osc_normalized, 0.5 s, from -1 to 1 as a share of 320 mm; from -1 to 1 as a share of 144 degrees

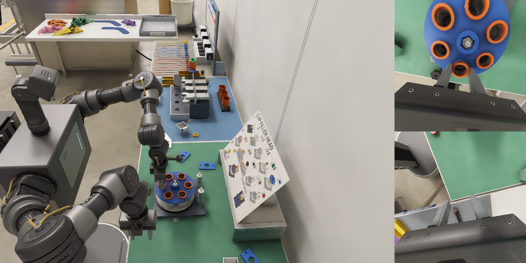R 411 -301 1017, 0 0 -100, 100 -5 0, 48. L 465 3 922, 0 0 -100, 0 -100 0, 38. Base. Camera 538 -779 1869, 8 77 -64, 100 -8 3

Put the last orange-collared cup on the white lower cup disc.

[0.000, 0.000, 0.000, 0.000, 0.000, 0.000, 0.12, 0.000, 0.001, -0.040, 0.000, 0.000, 0.000, 0.49, 0.000, 0.000, 0.000]
